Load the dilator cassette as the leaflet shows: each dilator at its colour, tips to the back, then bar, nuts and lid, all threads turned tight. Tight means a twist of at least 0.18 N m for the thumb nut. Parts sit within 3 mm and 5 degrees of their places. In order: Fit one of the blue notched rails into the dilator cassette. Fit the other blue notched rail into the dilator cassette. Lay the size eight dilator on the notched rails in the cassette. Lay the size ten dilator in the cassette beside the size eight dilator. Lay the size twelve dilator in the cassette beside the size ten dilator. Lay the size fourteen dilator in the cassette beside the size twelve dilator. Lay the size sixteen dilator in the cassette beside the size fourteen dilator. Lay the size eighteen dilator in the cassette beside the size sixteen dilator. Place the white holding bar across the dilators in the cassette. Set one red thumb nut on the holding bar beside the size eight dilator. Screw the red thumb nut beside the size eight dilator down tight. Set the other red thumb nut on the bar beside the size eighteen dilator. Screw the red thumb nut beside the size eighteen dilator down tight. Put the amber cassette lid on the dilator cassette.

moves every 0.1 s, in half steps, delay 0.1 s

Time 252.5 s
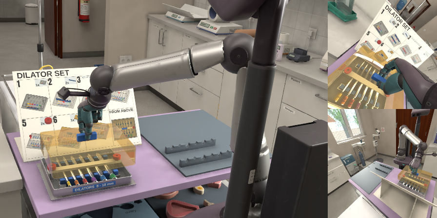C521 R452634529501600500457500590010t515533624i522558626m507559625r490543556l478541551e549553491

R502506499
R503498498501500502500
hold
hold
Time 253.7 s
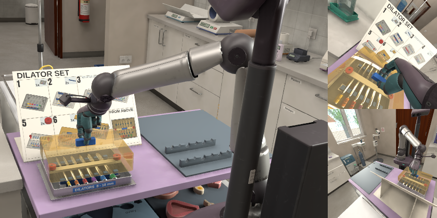C521 R452637529498600501456498590010t516534624i522559626m505558625r490543556l478541551e549553491

R503528498
R502526499
R503522501
R504516499
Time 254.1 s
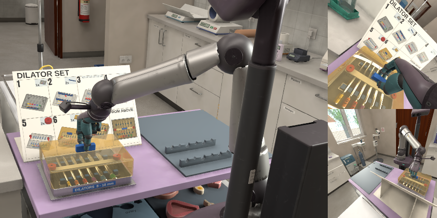C521 R451643529498600501456498590010t515533624i523559626m505559626r490543556l478541551e547554492

hold
hold
R502498499
hold
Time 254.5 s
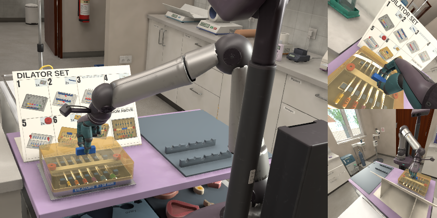C521 R452645529498600501456498590010t515533624i523559626m505559626r490543556l478541551e546554492

R502496499
hold
R504496499
R504506499
R503516501
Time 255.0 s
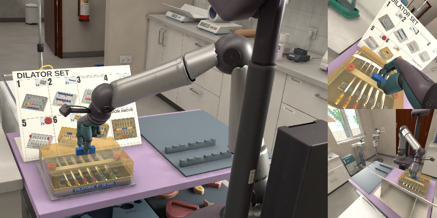C521 R452645529498600501456498590010t515533624i523559626m505559626r490543556l478541551e546554492

R502520499
R502518499
hold
Rt502527489m500488494
